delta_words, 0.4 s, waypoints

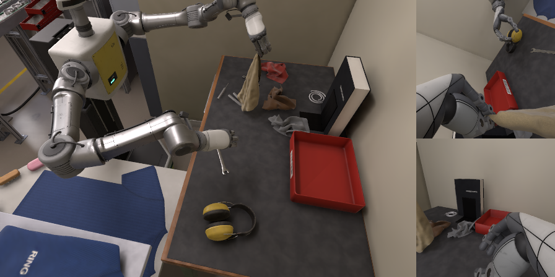R 48 701 563, 16 79 59, 99 -15 -7, 30, tips 15 27 134, 25 73 135, 6 74 135, -11 74 131. L 222 558 902, 50 86 -5, -3 8 100, 0, tips 18 -46 134, 27 -54 136, 6 -50 135, -11 -52 132. Base. Camera 1820, -1 78 62, 100 1 0

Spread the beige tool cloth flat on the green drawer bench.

R right 5 up 2 near 36 tipnear 13 ccw 4 tipright 1 close 1t500500500i500500500m500499500r500500500 L left 6 down 40 near 7 tipright 1 open 1t502483493i496512495m501503498r500500500 B500500500
